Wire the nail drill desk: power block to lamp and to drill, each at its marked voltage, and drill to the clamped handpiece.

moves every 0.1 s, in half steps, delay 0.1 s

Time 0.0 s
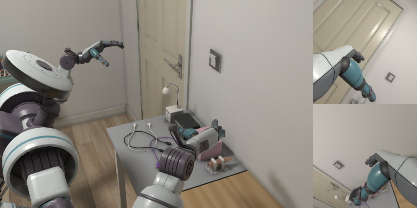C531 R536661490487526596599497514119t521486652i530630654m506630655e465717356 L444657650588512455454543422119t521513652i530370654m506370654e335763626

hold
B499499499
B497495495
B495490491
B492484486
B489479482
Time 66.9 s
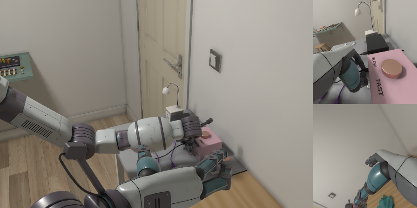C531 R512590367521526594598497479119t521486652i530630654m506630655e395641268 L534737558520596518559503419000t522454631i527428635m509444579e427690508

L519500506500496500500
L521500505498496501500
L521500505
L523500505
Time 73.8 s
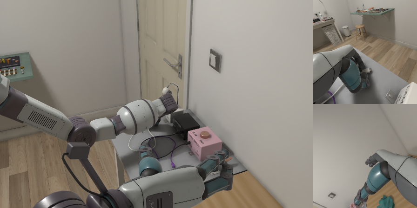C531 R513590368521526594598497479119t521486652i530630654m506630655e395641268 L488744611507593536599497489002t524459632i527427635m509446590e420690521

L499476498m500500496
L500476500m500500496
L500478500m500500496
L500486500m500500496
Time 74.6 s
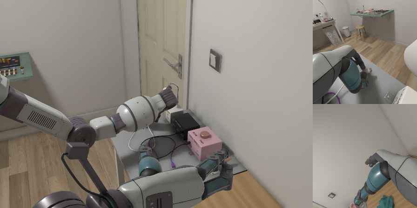C531 R513590367521526594598497479119t521486652i530630654m506630655e395641268 L488738610507593536599497489002t524459633i527427635m509446581e420690521

Lm500498499
L499500503
hold
hold
hold
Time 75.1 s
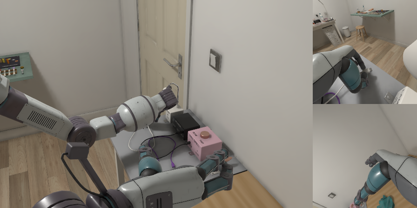C531 R513590367521526594598497479119t521486652i530630654m506630655e395641268 L488738611507593536599497489002t524459633i527427635m509444579e420690522

L502484495500504500500
L507468491500508500500e501506485
L514458485501520502500e498512471
L518460479501532502500i501506497m500500499
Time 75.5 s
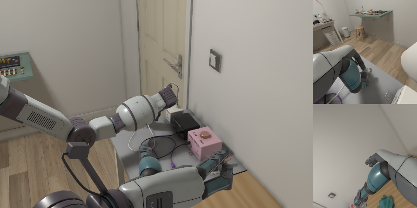C531 R513590368521526594598497479119t521486652i530630654m506630655e395641268 L489734610509593536599497485002t524459633i527427635m509444579e420691519

L523478470503548503500
L525498468503560503500t501493497i501508496
L526510467504566505500t501492497i501509496
L530508470503566503500t501491496i502510495
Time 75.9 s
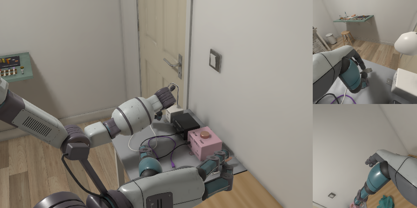C531 R513590367521526594598497479119t521486652i530630654m506630655e395641268 L494730603519593532587499450002t524459633i527428635m509444578e410701514

L530508470503566503500t501490496i502511494
L528508471503562503500t501488495i502512493
L528516477503554501500
L529522485500542500500t502488495e462512518
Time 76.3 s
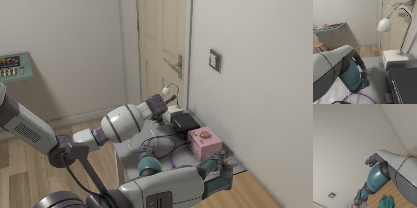C531 R513590367521526594598497479119t521486652i530630654m506630655e395641268 L500732598528593524560502420002t524459633i527428635m509444578e400706514

L527526497500524500500
L523524505500510500500
L512518504t502490496i502510494
Lt502489495i503511493
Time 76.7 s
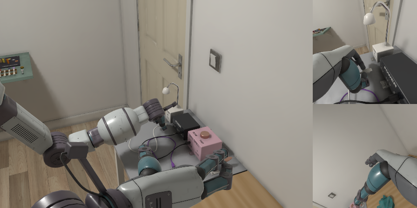C531 R513590367521526594598497479119t521486652i530630654m506630655e395641268 L506737596531593518543503410002t524459633i527428635m509444578e396707517

Lt501493497i501508496
Lt501495498i501506497
L500500500
hold
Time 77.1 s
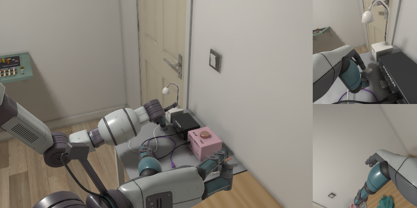C531 R513590367521526594598497479119t521486652i530630654m506630655e395641268 L506737596531593518543503410002t524459633i527428635m509444578e396707517

L503500501
L513500508499496498500t501491497i501510495m500500501
L529498515499492498500t502489495i502511493
L536498517t502488495i503513493
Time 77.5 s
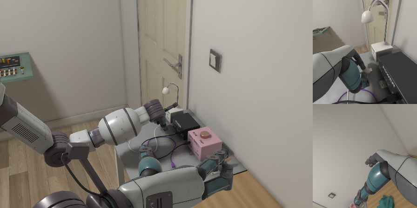C531 R513590367521526594598497479119t521486652i530630654m506630655e395641268 L508737597532593518544502410002t524459633i527428635m509444579e400705517

L533500514t502487495
L518502508500498500500
Lm500500499
L500498500
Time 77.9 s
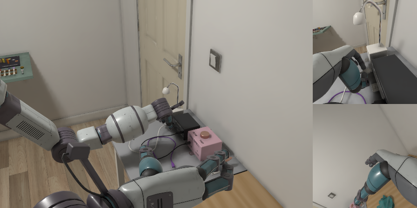C531 R513590367521526594598497479119t521486652i530630654m506630655e395641268 L514737600531593519547502412002t524458633i529428636m509444579e405702518

hold
hold
L500502500
hold
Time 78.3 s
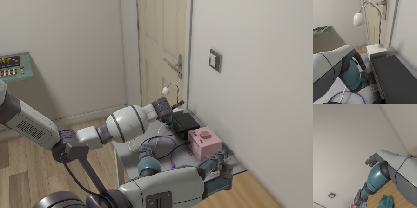C531 R513590367521526594598497479119t521486652i530630654m506630655e395641268 L514737600531593519547502412002t524458633i529428636m509444578e405702518

L502502499
L503500501
L504500501
L503498501
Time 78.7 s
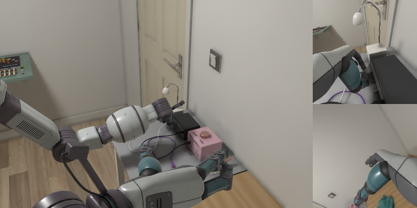C531 R513590367521526594598497479119t521486652i530630654m506630655e395641268 L514737600531593519547502412002t524458633i529428636m509444578e405702518

L503500501
L501502504
L503502503
L504498501
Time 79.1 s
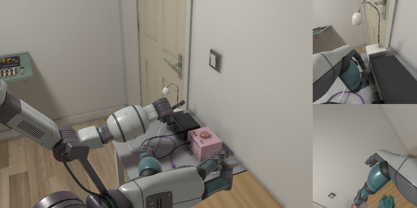C531 R513590367521526594598497479119t521486652i530630654m506630655e395641268 L514737600531593519547502412001t524458633i529428636m509444578e406702518

L504500501
Lt503486494i501515491
L504502501t504483492i502518489
L504500501
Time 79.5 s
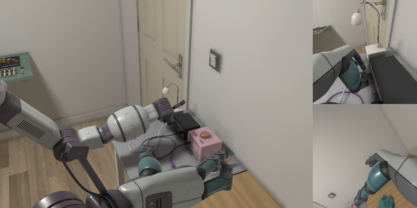C531 R513590367521526594598497479119t521486652i530630654m506630655e395641268 L515737600531593519547502412002t524458633i527428636m509444578e406701518

L505500502i504517489
L505500502t504480490i504520487
L505500502502498499500t505478489i505522486
Lt505475487i505524484
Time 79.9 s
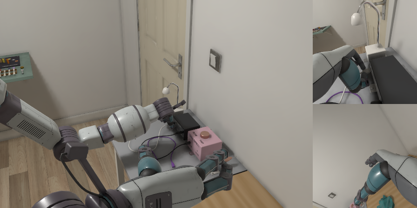C531 R513590367521526594598497479119t521486652i530630654m506630655e395641268 L515737600531593519547502412002t523458633i527428636m509444578e406701518

L505500502500500500500t506474486i506525483
hold
L504500501
L506502500
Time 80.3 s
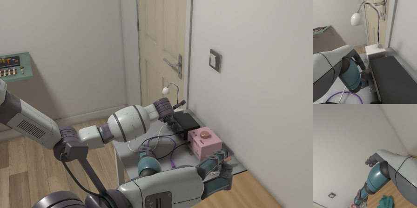C531 R513590367521526594598497479119t521486652i530630654m506630655e395641268 L515737600531593519547503412002t523458633i527428636m509444578e407701518

L509502501500498500500
L511500502500496500500
L511498502500496500500
L513500502500496500500
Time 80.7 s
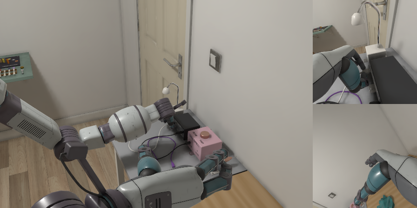C531 R512590367521526594598497479119t521486652i530630654m506630655e395641268 L516737600531593520549502413001t523458633i527427636m509444578e408700518

L514502503501496502500
L516500503501496502500
L514500503500496500500
L515500501500496500500
